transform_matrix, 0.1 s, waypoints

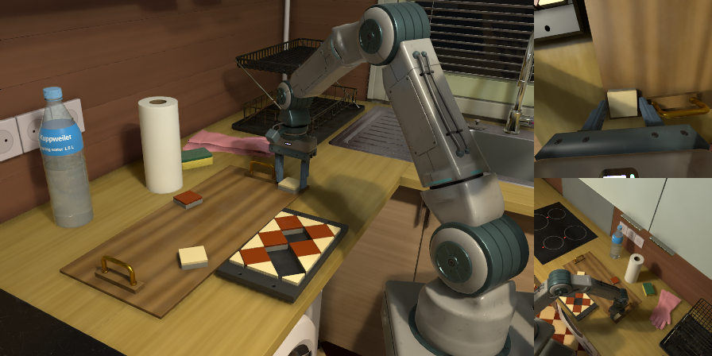R 382 -435 31, 0 0 -100, 91 -43 0, 58. Base. Camera 320 667 559, 10 -90 -43, -99 -12 2
matrix: 0.425 0.905 -0.002 0.382 0.905 -0.425 -0.001 -0.435 -0.002 -0.002 -1.000 0.031; gripper: 0.058
base: 0.000 0.000 0.000

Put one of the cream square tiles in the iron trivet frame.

matrix: 0.435 0.901 0.000 0.382 0.901 -0.435 -0.004 -0.435 -0.003 0.001 -1.000 0.032; gripper: 0.018
